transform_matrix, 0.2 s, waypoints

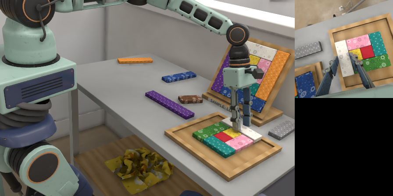R 472 -468 48, -7 -29 -95, -97 23 0, 43. Base. Camera -396 -717 521, 72 53 -44, 62 -78 8
matrix: -0.222 -0.972 -0.074 0.472 -0.927 0.234 -0.294 -0.468 0.303 0.003 -0.953 0.048; gripper: 0.043
base: 0.000 0.000 0.000

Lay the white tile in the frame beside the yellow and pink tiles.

matrix: -0.222 -0.972 -0.073 0.471 -0.931 0.233 -0.282 -0.468 0.291 0.005 -0.957 0.049; gripper: 0.053
